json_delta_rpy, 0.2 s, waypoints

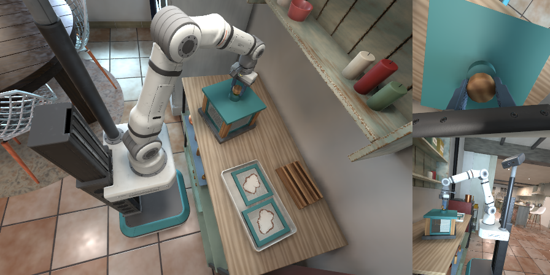R 520 196 246, 0 0 -100, -58 81 0, 42. Base. Camera 124 -370 880, 24 46 -86, 96 -27 13

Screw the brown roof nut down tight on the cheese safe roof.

{"arm": {"position": {"x": -0.7, "y": -0.6, "z": -0.1}, "rotation": {"roll": 0.0, "pitch": 0.0, "yaw": -27.0}, "grip": 0.29}}
